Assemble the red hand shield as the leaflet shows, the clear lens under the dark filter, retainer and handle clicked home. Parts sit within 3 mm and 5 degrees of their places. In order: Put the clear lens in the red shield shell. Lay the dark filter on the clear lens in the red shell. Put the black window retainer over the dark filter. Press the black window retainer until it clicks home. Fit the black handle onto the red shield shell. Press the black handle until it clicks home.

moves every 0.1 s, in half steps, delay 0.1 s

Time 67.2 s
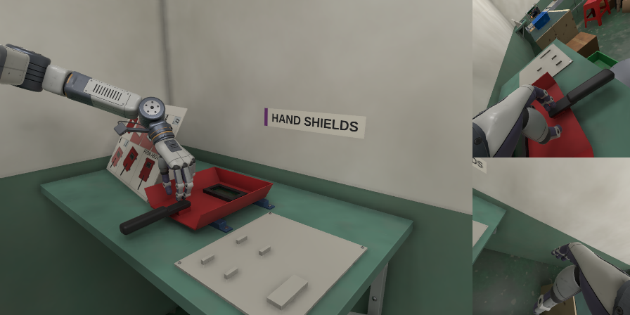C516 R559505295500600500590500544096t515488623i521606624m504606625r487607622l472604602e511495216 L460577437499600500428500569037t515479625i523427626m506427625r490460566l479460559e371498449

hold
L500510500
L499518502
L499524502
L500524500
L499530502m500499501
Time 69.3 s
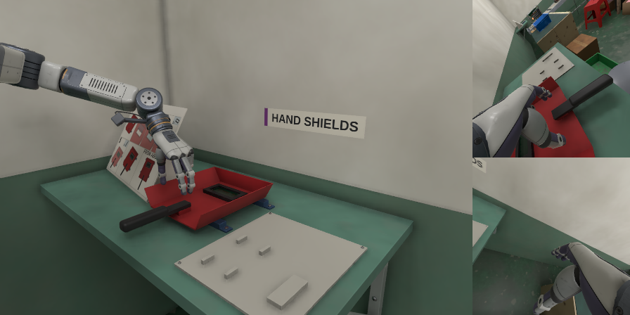C516 R559505296500600500590500544096t515488623i521606624m504606625r487607622l472604602e511496216 L459568436500600500428500569089t515499625i524396624m507394625r490460566l479460559e368497449

L469404468m500510501
L473416473i500503500
L478434479
L485458483
L494482491
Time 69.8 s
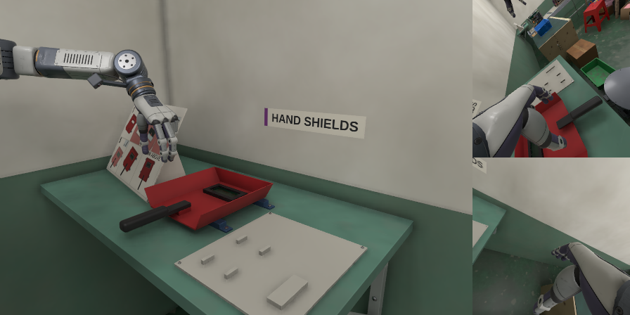C516 R559505296500600500590500544096t515488623i521606624m504606625r487607622l472604602e511495216 L452547429500600501428499569081t515501625i524405625m506406626r490460566l479460559e357492445

hold
hold
hold
hold
hold
hold
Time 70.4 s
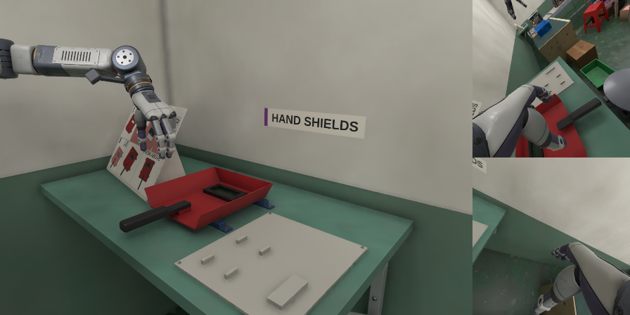C516 R559505296500600500590500544096t515488623i521606624m504606625r487607622l472604602e511495216 L452546429499600500428499569080t515501625i524405625m506406626r490460566l479460559e356492444

hold
hold
hold
hold
hold
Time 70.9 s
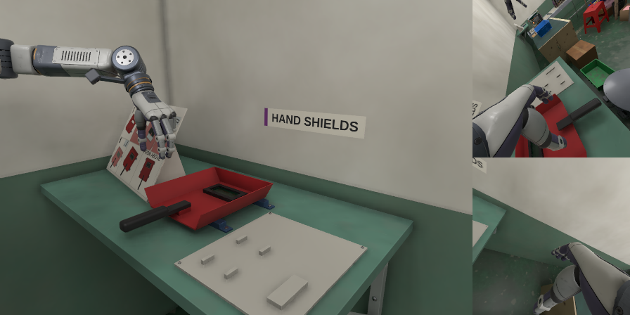C516 R559505295500600500590500544096t515488623i521606624m504606625r487607622l472604602e511495216 L452546429499600500428499569080t515501625i524405625m506406626r490460566l479460559e356492444

hold
hold
hold
hold
hold
